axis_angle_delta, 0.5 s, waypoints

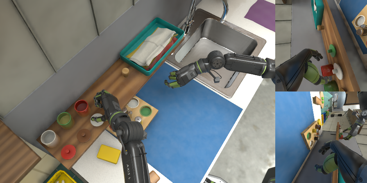R 632 -244 175, 75 3 -66, -4 100 0, 43, tips 15 18 125, 24 75 125, 6 76 125, -10 40 66, -21 39 60. L 748 121 307, 72 37 -59, -51 86 -7, 66, tips 15 -6 124, 24 -87 126, 6 -87 125, -10 -40 66, -21 -39 59. Base. Camera 427 283 1038, 29 -38 -88, -79 -61 0

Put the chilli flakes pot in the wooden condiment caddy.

right position: 0.0 0.0 0.0; gripper: 4.3; thumb: 0.0 0.0 0.0; index: 0.0 0.0 0.0; middle: 0.0 0.0 0.0; ring: 0.0 0.0 -0.1; little: 0.0 0.0 0.0
left position: 4.8 2.4 -1.4; rotation: 0.02 -0.98 -0.22 0.2; gripper: 6.6; thumb: 0.0 -0.1 0.0; index: 0.0 0.0 0.0; middle: 0.0 0.1 0.0; ring: 0.0 0.0 -0.1; little: 0.0 0.0 0.0
base: 0.0 0.0 0.0
